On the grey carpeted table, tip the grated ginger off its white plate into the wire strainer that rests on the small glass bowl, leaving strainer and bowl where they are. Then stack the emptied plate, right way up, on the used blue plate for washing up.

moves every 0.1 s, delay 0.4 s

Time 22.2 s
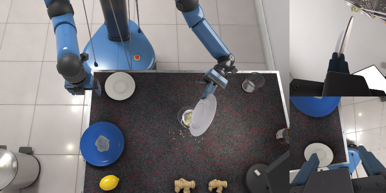C571 R437725332500600500400500501094e414690405 L560731326448488415580529447003e542698425

L483497497495502491500
L477497495492502488500
L472498493491503486500
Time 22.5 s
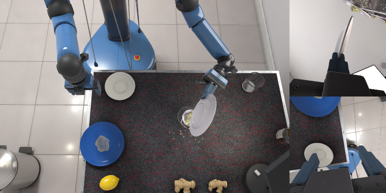C571 R437725332500600500400500501094e414690405 L560731326448488415580529447003e542698425

L469499492491503484500
L466501492491503484500
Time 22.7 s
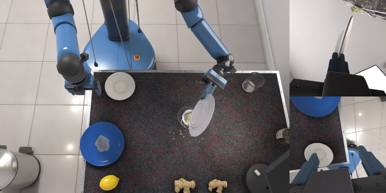C571 R438725332500600500400500501094e414690405 L558731325447489416580525446003e540699426

L465501492491503484500
L465502492491503484500
